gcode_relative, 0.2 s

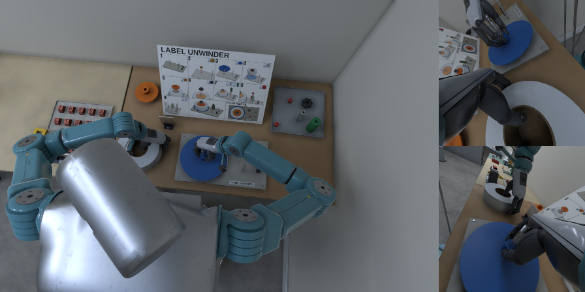R 332 -98 49, -21 16 -96, 52 86 3, 19, tips 16 30 124, 23 62 125, 3 65 125. L 358 102 31, -8 24 -97, -30 92 26, 60, tips 15 -9 124, 21 -84 125, 4 -84 126. Base. Camera 34 -185 1077, 32 3 -95, 10 -100 0

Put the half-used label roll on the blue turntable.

T1 G91 G1 X-0.5 Y0.5 Z0.1 A0.0 B0.0 C0.0 S3.8
